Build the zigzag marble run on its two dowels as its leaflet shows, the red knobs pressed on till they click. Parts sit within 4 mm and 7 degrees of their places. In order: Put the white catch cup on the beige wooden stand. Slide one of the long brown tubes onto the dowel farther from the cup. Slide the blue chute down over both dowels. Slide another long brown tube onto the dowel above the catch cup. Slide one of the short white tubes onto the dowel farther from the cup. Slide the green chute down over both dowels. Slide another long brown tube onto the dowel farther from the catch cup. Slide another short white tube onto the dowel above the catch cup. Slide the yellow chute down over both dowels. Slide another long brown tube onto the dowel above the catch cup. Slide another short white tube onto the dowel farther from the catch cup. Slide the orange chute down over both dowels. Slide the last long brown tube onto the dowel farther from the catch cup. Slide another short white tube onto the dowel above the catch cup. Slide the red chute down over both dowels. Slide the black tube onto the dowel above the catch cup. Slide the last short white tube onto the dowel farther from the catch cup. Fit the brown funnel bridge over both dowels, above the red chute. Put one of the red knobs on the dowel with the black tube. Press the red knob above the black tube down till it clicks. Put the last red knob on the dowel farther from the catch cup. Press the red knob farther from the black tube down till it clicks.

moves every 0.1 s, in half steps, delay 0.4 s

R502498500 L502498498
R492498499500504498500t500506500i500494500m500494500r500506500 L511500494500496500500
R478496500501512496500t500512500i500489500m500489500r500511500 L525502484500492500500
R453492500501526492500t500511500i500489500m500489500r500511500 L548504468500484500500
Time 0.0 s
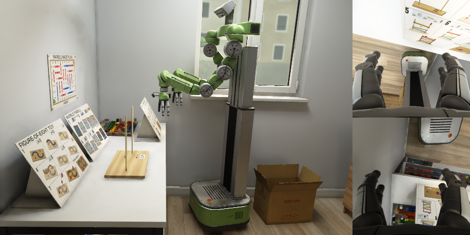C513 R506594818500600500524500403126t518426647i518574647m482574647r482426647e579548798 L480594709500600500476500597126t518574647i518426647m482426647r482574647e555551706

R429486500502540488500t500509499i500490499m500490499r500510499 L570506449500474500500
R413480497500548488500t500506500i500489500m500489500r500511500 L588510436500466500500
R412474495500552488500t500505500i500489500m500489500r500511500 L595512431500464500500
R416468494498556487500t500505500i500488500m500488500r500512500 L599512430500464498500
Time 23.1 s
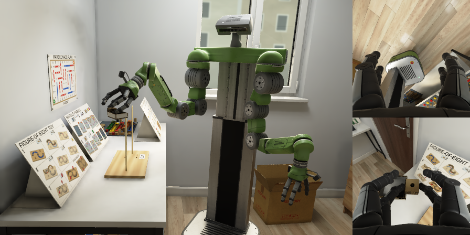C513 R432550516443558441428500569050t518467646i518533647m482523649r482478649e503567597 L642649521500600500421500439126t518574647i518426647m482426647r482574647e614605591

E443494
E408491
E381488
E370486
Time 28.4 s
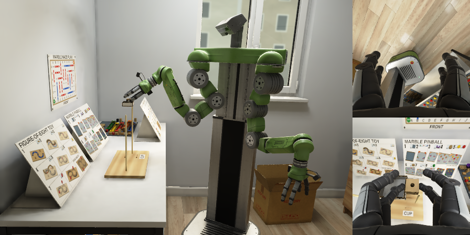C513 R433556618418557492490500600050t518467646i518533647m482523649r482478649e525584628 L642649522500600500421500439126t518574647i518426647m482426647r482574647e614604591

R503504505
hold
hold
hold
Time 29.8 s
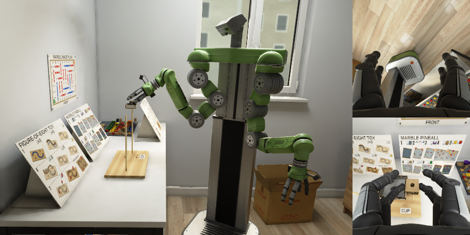C513 R436560622418557493492500600050t518467646i518533647m482523649r482478649e531586629 L642649522500600500421500439126t518574647i518426647m482426647r482574647e614604591

R500502500
hold
hold
R500512500
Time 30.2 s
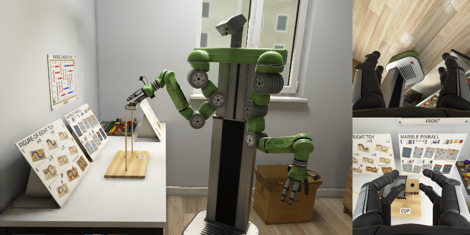C513 R436561623418557493492500600050t518467646i518533647m482523649r482478649e533587629 L642649522500600500421500439126t518574647i518426647m482426647r482574647e614604591

R500530500
R502556500
R502578500
R500592500
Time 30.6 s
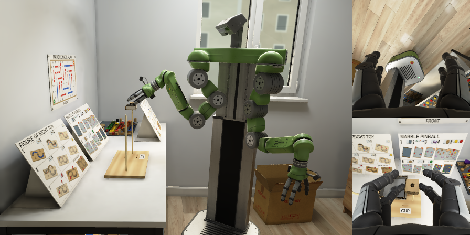C513 R436562622418557493492500600050t518467646i518533647m482523649r482478649e533587629 L642649522500600500421500439126t518574647i518426647m482426647r482574647e614604591

R502596500
R502598500
R502598500
R502598500
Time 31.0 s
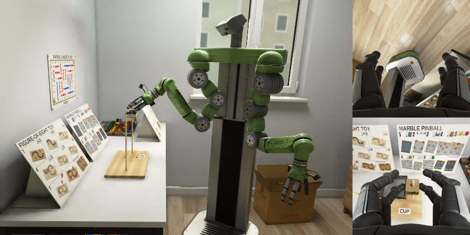C513 R436575622418557493492500600050t518467646i518533647m482523649r482479649e540592629 L642649522500600500421500439126t518574647i518426647m482426647r482574647e614604591

R502598500
R502600500
R502600500
R502596500500502498500
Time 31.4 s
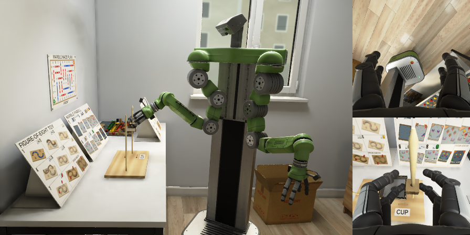C513 R436595622418557493492500600050t518467646i518533647m482523649r482479649e553596630 L642649522500600500421500439126t518574647i518426647m482426647r482574647e614604591

R502592500
R502578500500500500500
R502560500
R502536500
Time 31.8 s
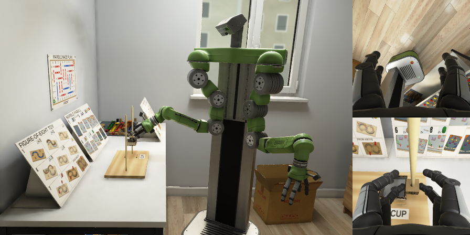C513 R436616622418557493492500600050t518467646i518533647m482523649r482479649e562597631 L642649522500600500421500439126t518574647i518426647m482426647r482574647e614604591

R502520500
hold
hold
hold
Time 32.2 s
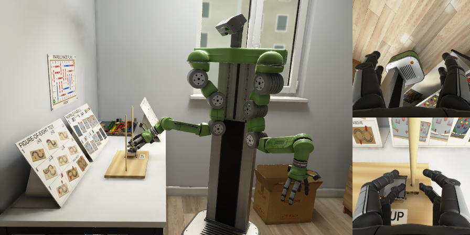C513 R436631622418557494492500600050t518467646i518533647m482523649r482478649e564598631 L642649522500600500421500439126t518574647i518426647m482426647r482574647e614604591

Rt500499500i500502500m500513500r500487500
hold
Rm500513500r500487500
Rm500508499r500491499
Rm500501498r500497498
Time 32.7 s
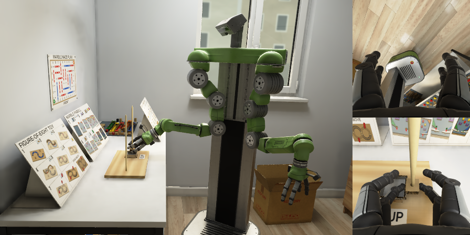C513 R436633622418557494492500600050t518467646i518533647m482523649r482478649e564598631 L642649522500600500421500439126t518574647i518426647m482426647r482574647e614604591

Rr500500498
Rm500498499
hold
hold
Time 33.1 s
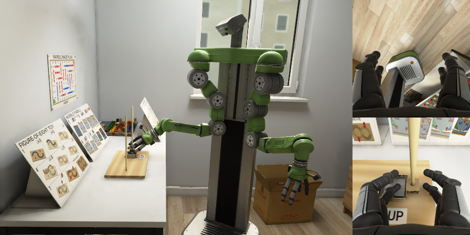C513 R436633622418557494492500600052t518466646i518534647m482536649r482465649e564598631 L642649522500600500421500439126t518574647i518426647m482426647r482574647e614604591

R500492502t500505500i500495500m500494499r500505500
R502484502
R512472502i500495500m500494500r500505500
R525466506t500504500i500495500m500495500r500505500
R541468523500498500500i500495499m500495499r500506499
R549474545500498498500t500514496i500480494m500481494r500520494
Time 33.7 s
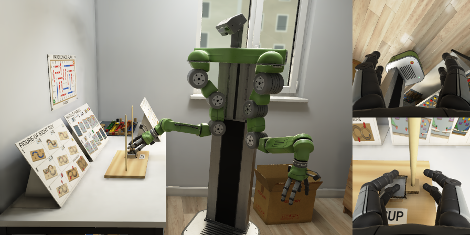C513 R436632623418557494492500600051t518467646i518534647m482534647r482466647e564598631 L642649522500600500421500439126t518574647i518426647m482426647r482574647e614604591

R540484574t500503499i500495499m500496499r500505499
R520492599501504496500t500498501i500503502m500504502r500497502
R492500610501514496500i500509503m500509503r500491503
R467508610501524496500e423536485 Le500498500
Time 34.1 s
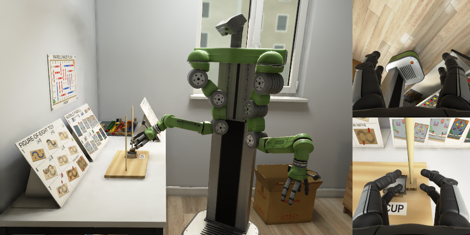C513 R441626625419558493492500600038t518473646i518527646m482527646r482472647e569595629 L642649522500600500421500439126t518574647i518426647m482426647r482574647e614604591

R450512601500532498500e456524507 Le500506498
R444512594500536498500
R439510583500538500500
R436508576502540500500
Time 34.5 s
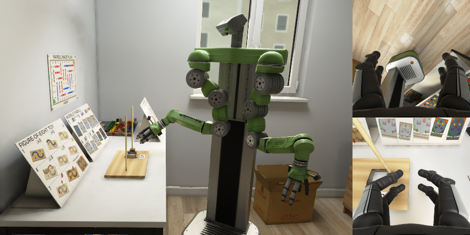C513 R446624643419559496495500600033t518475646i518524646m482524646r482476646e565595612 L642649521500600500421500439126t518574647i518426647m482426647r482574647e614604591

R435506572502540502500
R433504574502540502500
R435504574502540502500
R434500576504540503500
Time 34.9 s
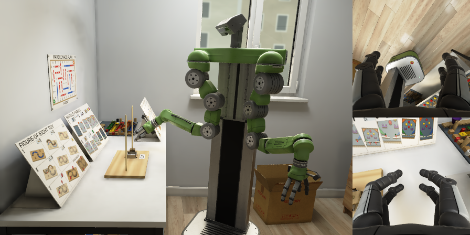C513 R435626664421560515519500598035t518474647i518526646m482526646r482474647e551600618 L642649522500600500421500439126t518574647i518426647m482426647r482574647e614605591

R436496578504540503500
R438492581504538503500
R439488585502538502500
R442484590502540502500
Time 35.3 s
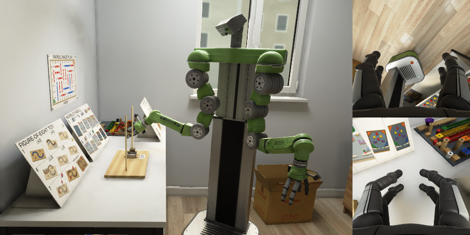C513 R422628680428559537546500589035t518474647i518526646m482526646r482474647e536603626 L642649522500600500421500439126t518574647i518426647m482426647r482574647e614605591

R446476594502540502500
R449472597502538502500
R455464598502536500500
R462462593500534500500
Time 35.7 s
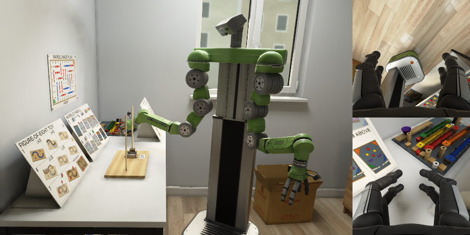C513 R409627698440558556568500573035t518474647i518526646m482526646r482474647e517602634 L641649522500600500421500439126t518574647i518426647m482426647r482574647e614605591

R472468570500526500500
R482476544500516500500
R493486519500508500500
R497490506
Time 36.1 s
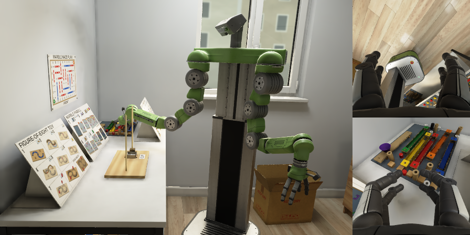C513 R399622720458557570585499552035t518474647i518526646m482526646r482474647e496595644 L641649522500600500421500439126t518574647i518426647m482426647r482574647e614605591

hold
hold
R500500500
hold
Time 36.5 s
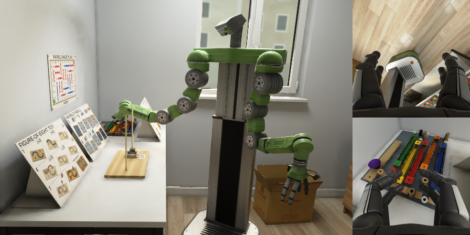C513 R396618731468558575592499540035t518474647i518526646m482526646r482474647e485588651 L641649522500600500421500439126t518574647i518426647m482426647r482574647e614605591

hold
R502506498
R502516498
R505530497500500502500
R503538496
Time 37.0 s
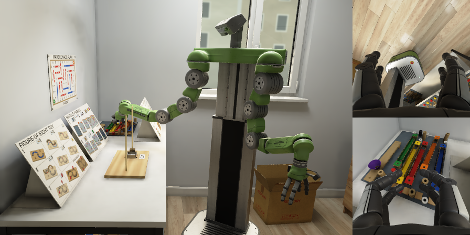C513 R395617731468557575592499540035t518474647i518526646m482526646r482474647e485587651 L641649522500600500421500439126t518574647i518426647m482426647r482574647e614605591

R503544496
R502542498
R502534500
R502524500
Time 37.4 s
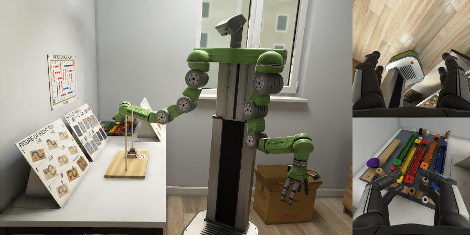C513 R395621731468557575592500540035t518474647i518526646m482526646r482474647e485588651 L641649522500600500421500439126t518574647i518426647m482426647r482574647e614605591

R502514500
R502508498
hold
hold
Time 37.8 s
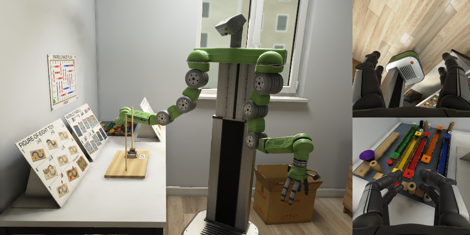C513 R395630731468557575592500539035t518474647i518526646m482526646r482474647e485590650 L641649522500600500421500439126t518574647i518426647m482426647r482574647e614605591

R502498500
hold
Rm500490500r500510500
Rm500491501r500510501
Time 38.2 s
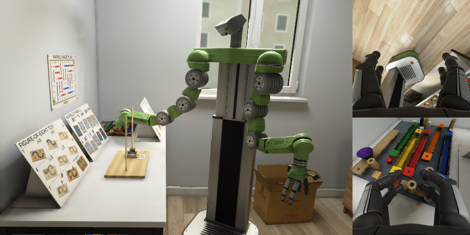C513 R396632731468557575592500540035t518474647i518526646m482526646r482474647e485590650 L641649522500600500421500439126t518574647i518426647m482426647r482574647e614605591

Rm500490501r500510501
Rm500492500r500508500
Rm500490499r500509498
Rm500486497r500513497
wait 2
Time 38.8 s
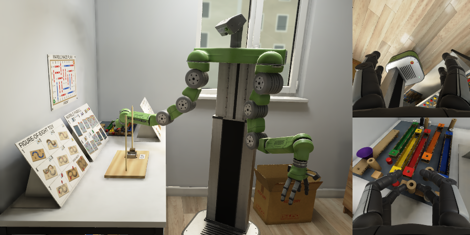C513 R396632731467557575592500540035t518474647i518526646m482518647r482482648e485590651 L641649522500600500421500439126t518574647i518426647m482426647r482574647e614605591

hold
hold
R502490500500502500500
R502476500
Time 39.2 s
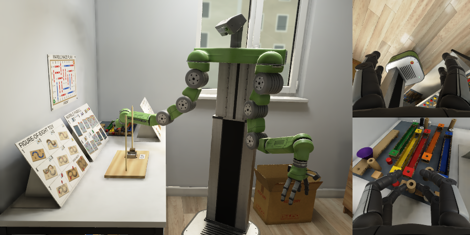C513 R396632731467557575592500540035t518474647i518526646m482516649r482484649e485590651 L641649522500600500421500439126t518574647i518426647m482426647r482574647e614605591

R500454498
R501438494500498500500
R501430480500492500500
R500430462500486500500
R499430435500476500500
R499432413500468500500
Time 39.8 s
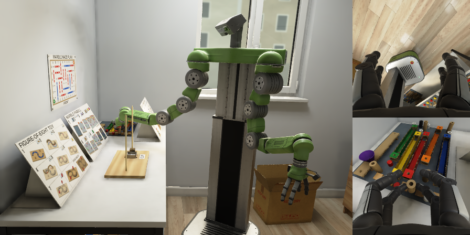C513 R396628731468557576592500539035t518474647i518526646m482516649r482483649e485589650 L641649522500600500421500439126t518574647i518426647m482426647r482574647e614605591

R503434401500464500500
R504434395500462500500
R508436394498462500500
R510438392498462500500
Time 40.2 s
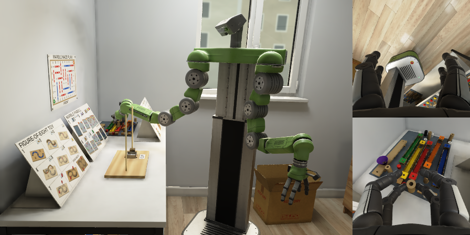C513 R395613723460557572587500548035t518474647i518526646m482516649r482483649e490590647 L641649522500600500421500439126t518574647i518426647m482426647r482574647e614605591

R512442391500462500500
R517444389500460500500
R521446390498460500500
R523448390498462500500
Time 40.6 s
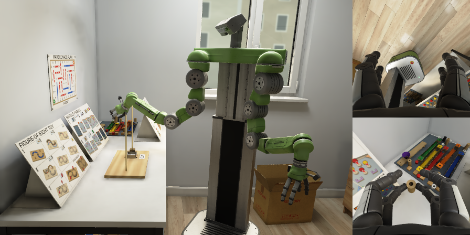C513 R395600700443557558571500570035t518474647i518526646m482516649r482483649e499593640 L641649522500600500421500439126t518574647i518426647m482426647r482574647e614605591

R525452391500462500500
R528454393498460500500
R530456394498460500500
R530460394498460500500e516494491
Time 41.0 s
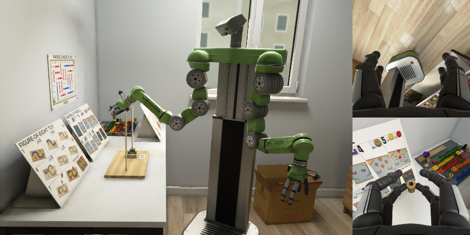C513 R398588677429557540549500587035t518474647i518526646m482516649r482483649e506593635 L641649522500600500421500439126t518574647i518426647m482426647r482574647e614605591

R532462396498462498500e512496490
R534464396500460498500e510492491
R534466396498460500500e508492491
R534468396498460500500e504490490
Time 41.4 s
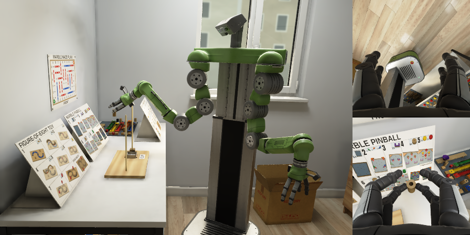C513 R404578653420557519523500597035t518474647i518526646m482516649r482483649e512592632 L641649522500600500421500439126t518574647i518426647m482426647r482574647e614605591

R534468396498460500500e503486492
R533468398498460500500
R533470398498460498500
R532472396498460498500
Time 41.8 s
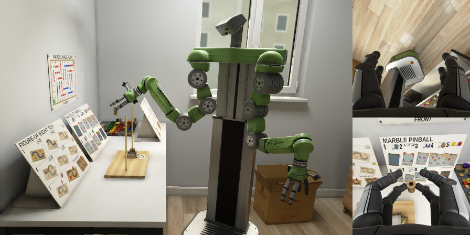C513 R410571631418557497496500600035t518474647i518526646m482516649r482483649e515591630 L641649522500600500421500439126t518574647i518426647m482426647r482574647e614605591

R532472396498462500500
R530470394498462500500
R530470394498460500500
R528470393498460498500
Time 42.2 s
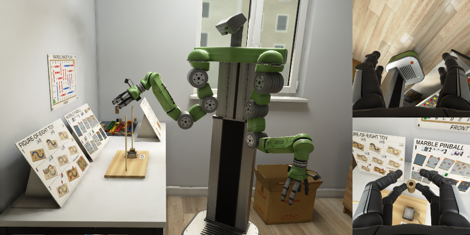C513 R418564608422557474468500595035t518474647i518526646m482516649r482483649e515588628 L641649522500600500421500439126t518574647i518426647m482426647r482574647e614604591

R526470393498462498500e462480473
R525472399498464500500e464480472 Le500504500
R517478424498474500500
R512486453498484500500
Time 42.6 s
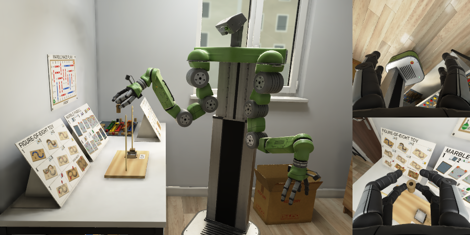C513 R424558585432557454444500583035t518474647i518526646m482516649r482483649e512583625 L641649522500600500421500439126t518574647i518426647m482426647r482574647e614604591

R506492477498490500500
R504494490
R502498500500498500500
hold
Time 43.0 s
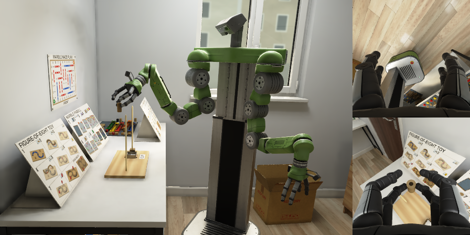C513 R429552565445558439426500567035t518474647i518526646m482516649r482483649e506579619 L641649521500600500421500439126t518574647i518426647m482426647r482574647e614605591

hold
R500498500
hold
R502498500
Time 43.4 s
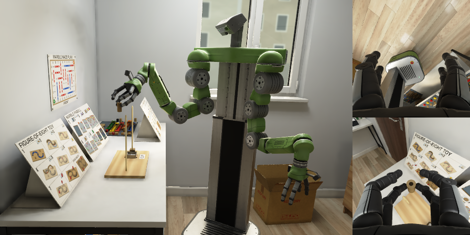C513 R430552561448558437423500564035t518474647i518526646m482516649r482483649e504578618 L641649522500600500421500439126t518574647i518426647m482426647r482574647e614605591

R508498501
R514500502
R522502502
R528502501
R531502499
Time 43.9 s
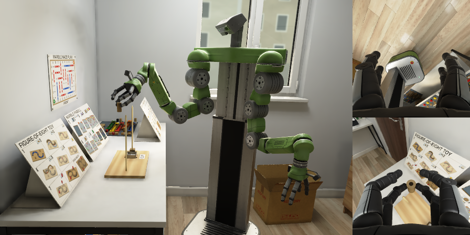C513 R430552561448558437423500564035t518474647i518526646m482516649r482483649e504578618 L641649522500600500421500439126t518574647i518426647m482426647r482574647e614605591

R527504498
R518506501
R510506502
R504506501
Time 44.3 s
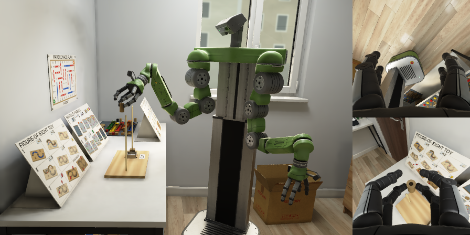C513 R434552561448557437423500564035t518474647i518526646m482516649r482483649e507579619 L641649522500600500421500439126t518574647i518426647m482426647r482574647e614605591

R502502500
hold
hold
hold
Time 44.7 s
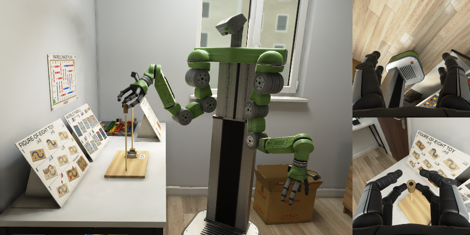C513 R438553561448557437423500564035t518474647i518526646m482516649r482483649e510580619 L642649522500600500421500439126t518574647i518426647m482426647r482574647e614605591

hold
R502502502
R502504502
R502508502
R502510502
R502510502
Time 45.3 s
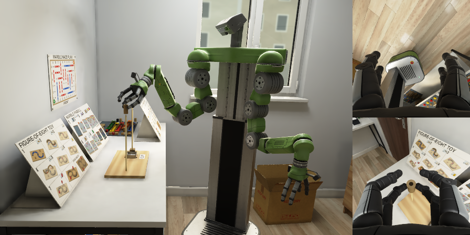C513 R438554561448558437423500564035t518474647i518526646m482516649r482483649e511580620 L641649522500600500421500439126t518574647i518426647m482426647r482574647e614605591

R502510502
R500508500
R500506500
R502504502
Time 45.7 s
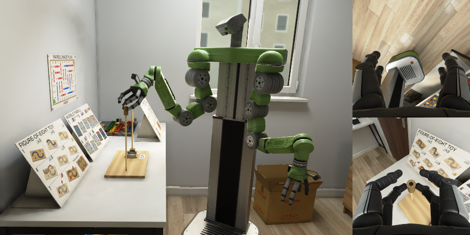C513 R438556561448557437423500564035t518474647i518526646m482516649r482483649e512582620 L641649522500600500421500439126t518574647i518426647m482426647r482574647e614605591

hold
hold
hold
R500512500
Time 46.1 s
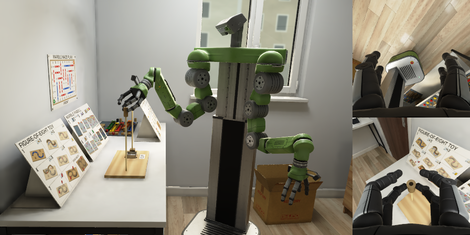C513 R438557561448558437423500564035t518474647i518526646m482516649r482483649e512583620 L641649522500600500421500439126t518574647i518426647m482426647r482574647e614605591

R500530500
R502556502
R502576502e536542516
R502590502e541548519 Le500504498
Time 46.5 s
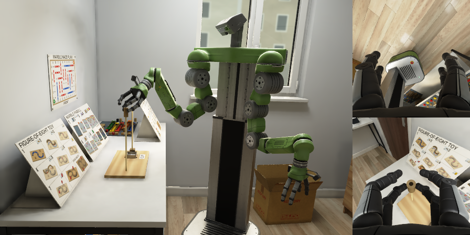C513 R438558561448557437423500564035t518474647i518526646m482516649r482483649e513583621 L641649522500600500421500439126t518574647i518426647m482426647r482574647e614605591

R502596502
R500596502
R500598502
R502598500
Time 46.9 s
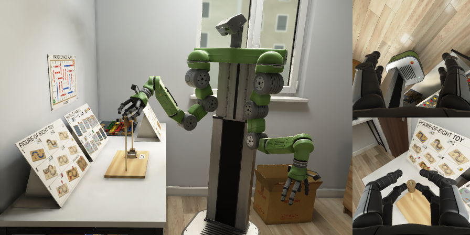C513 R438571561448558437423500564035t518474647i518526646m482516649r482483649e518589623 L641649522500600500421500439126t518574647i518426647m482426647r482574647e614605591

R502598500502500500500
R502596502
R502596502
R502596502
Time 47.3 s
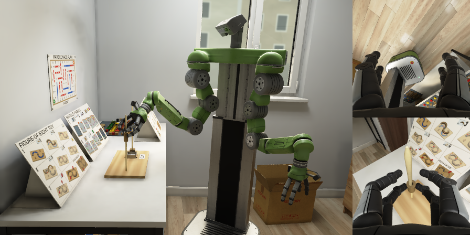C513 R438592561448558437423501564035t518474647i518526646m482516649r482483649e528597628 L641649522500600500421500439126t518574647i518426647m482426647r482574647e614605591

R502590502
R502576502
R500558502
R500536500
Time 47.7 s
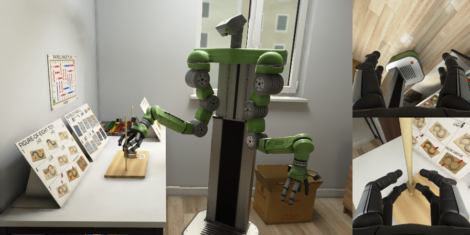C513 R438613561448558437423500563035t518474647i518526646m482516649r482483649e535601631 L642649522500600500421500439126t518574647i518426647m482426647r482574647e614605591

R500518500
hold
hold
hold
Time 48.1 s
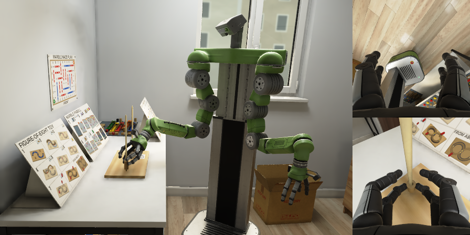C513 R438628561448558437423500563035t518474647i518526646m482516649r482483649e539603633 L642649522500600500421500439126t518574647i518426647m482426647r482574647e614605591

hold
Rm500509500r500492500
Rm500511500r500489500
Rm500510499r500489500
Rm500508499r500492499
Rm500502499r500499499
